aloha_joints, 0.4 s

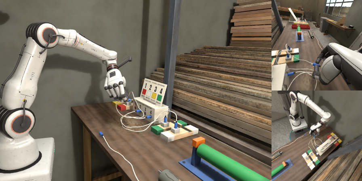R joints -35 17 93 -77 117 123, 563 137 139, 38 -18 -91, -39 -92 2, 0, tips 24 51 154, 26 79 157, 9 64 89, -14 61 79, -31 59 72. Torso joints 398. Base. Camera 266 -809 443, 33 91 -24, 94 -33 5
[-0.619, 0.291, 1.621, -1.342, 2.041, 2.138, 0.00, 0.024, 0.051, 0.154, 0.026, 0.079, 0.157, 0.009, 0.064, 0.089, -0.014, 0.061, 0.079, -0.031, 0.059, 0.072, 0.398, 0.000, 0.000, 0.000]

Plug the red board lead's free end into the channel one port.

[-0.731, 0.372, 1.646, -1.254, 1.732, 2.205, 0.00, 0.025, 0.059, 0.151, 0.027, 0.071, 0.153, 0.009, 0.063, 0.089, -0.015, 0.060, 0.079, -0.030, 0.059, 0.073, 0.398, 0.000, 0.000, 0.000]
